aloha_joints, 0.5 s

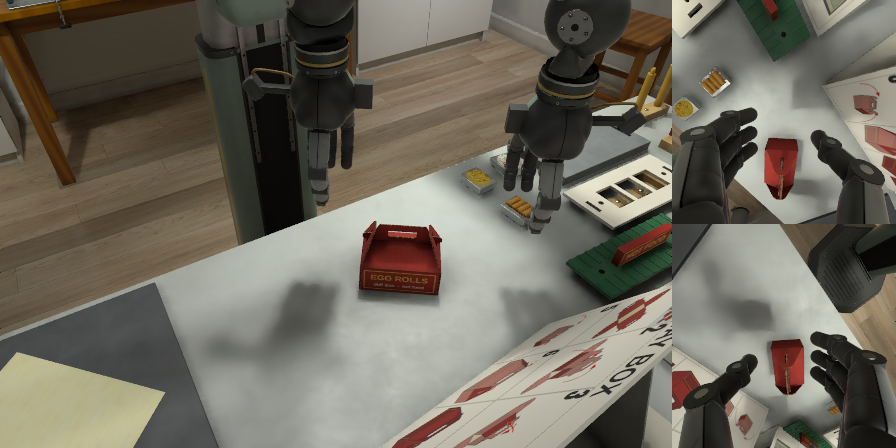R joints 117 31 -112 122 -72 14 35, 442 -133 179, 1 -2 -100, -79 61 -1, 61, tips 0 -40 145, 23 38 147, 0 39 147, -23 38 147. L joints 110 12 -120 79 -68 24 -61, 602 81 154, 0 0 -100, 79 -62 0, 62, tips 0 41 145, 23 -38 147, 0 -39 147, -23 -39 147. Torso joints 704. Base. Camera 921 -387 577, -65 36 -67, 51 86 -2
[1.922, 0.203, -2.096, 1.379, -1.191, 0.415, -1.070, 0.49, 0.000, 0.041, 0.145, 0.023, -0.038, 0.147, 0.000, -0.039, 0.147, -0.023, -0.039, 0.147, 2.034, 0.544, -1.962, 2.121, -1.262, 0.252, 0.619, 0.49, 0.000, -0.040, 0.145, 0.023, 0.038, 0.147, 0.000, 0.039, 0.147, -0.023, 0.038, 0.147, 0.704, 0.000, 0.000, 0.000]

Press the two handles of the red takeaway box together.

done
